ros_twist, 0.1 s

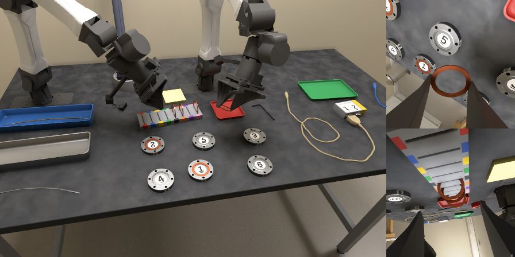R 237 96 905, -8 72 -69, -99 -11 0, 72. L 335 287 938, 35 -35 -87, -10 91 -40, 47. Camera 908 60 1393, -72 17 -67, 20 98 4

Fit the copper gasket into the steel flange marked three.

right_twist: {linear: {x: -0.002, y: 0.040, z: -0.060}, angular: {x: -0.06, y: 0.04, z: 0.04}}
right_gripper: {position: 0.072}
left_twist: {linear: {x: 0.108, y: 0.237, z: -0.022}, angular: {x: 0.84, y: -0.42, z: 0.41}}
left_gripper: {position: 0.045}
